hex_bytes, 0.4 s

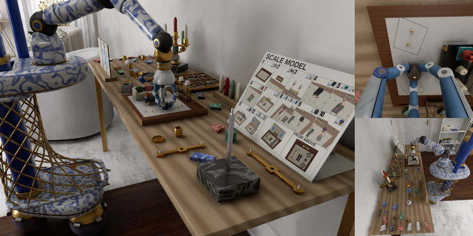R -54 424 1101, 0 100 0, 14 0 99, 26, tips 0 -20 146, 18 10 147, -20 11 146. Base. Camera 1231, 0 40 92, 100 0 0

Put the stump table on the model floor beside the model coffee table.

801804804800800800D288007D880E83181B80E7D281E811800800800
